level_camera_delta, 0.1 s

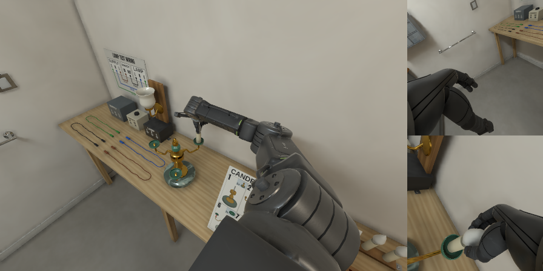R -24 531 651, -1 100 -1, 21 1 98, 22, tips 10 19 104, 20 54 106, 5 54 105, -9 34 50, -18 33 45. L -461 496 -111, 16 96 22, 80 0 -60, 65, tips 13 -1 104, 20 -78 106, 5 -78 105, -8 -34 55, -18 -33 50. Base. Head -53 41. Camera 1594, 0 66 75, 100 0 0

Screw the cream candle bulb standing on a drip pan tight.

R498498499501501500485t506513497i499491497m500493497r501500499l500500499 L500500500500500500499t500500500i500501500m500500500r500500500l500500500 B500500500
